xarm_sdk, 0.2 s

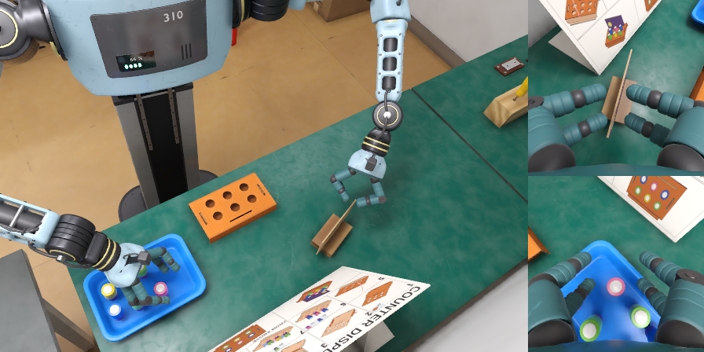R 438 -110 94, 36 58 -73, 85 -53 0, 53, tips 19 -35 131, 19 34 131, -19 35 131, -19 -35 131. L 421 340 129, 53 -53 -67, -71 -70 0, 18, tips 18 17 109, 19 -17 109, -19 -17 109, -19 17 109. Base. Camera 749 -89 974, -47 27 -84, 37 92 9
right.set_servo_cartesian([438.2, -109.9, 94.0, 179.9, -43.0, 58.1])
right.set_gripper_position(406)
right.move_thumb(18.6, -35.2, 130.7)
right.move_index(18.6, 34.4, 130.7)
right.move_middle(-18.6, 35.0, 131.1)
right.move_ring(-18.6, -35.0, 130.9)
left.set_servo_cartesian([420.8, 339.7, 128.5, -179.9, -48.3, -45.2])
left.set_gripper_position(135)
left.move_thumb(18.3, 17.0, 108.8)
left.move_index(18.6, -16.9, 108.8)
left.move_middle(-18.6, -17.2, 109.1)
left.move_ring(-18.6, 17.2, 109.0)
base.move(0.0, 0.0, 0.0)

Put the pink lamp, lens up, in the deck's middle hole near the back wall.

right.set_servo_cartesian([437.5, -110.9, 81.0, 179.9, -43.0, 58.1])
right.set_gripper_position(292)
right.move_thumb(18.6, -25.7, 130.7)
right.move_index(18.6, 24.9, 130.7)
right.move_middle(-18.6, 25.5, 131.1)
right.move_ring(-18.6, -25.5, 130.9)
left.set_servo_cartesian([420.8, 339.9, 128.5, -179.9, -48.3, -45.2])
left.set_gripper_position(136)
left.move_thumb(18.3, 17.3, 108.6)
left.move_index(18.6, -17.0, 108.7)
left.move_middle(-18.6, -18.0, 109.9)
left.move_ring(-18.6, 17.5, 109.1)
base.move(0.0, 0.1, 0.0)
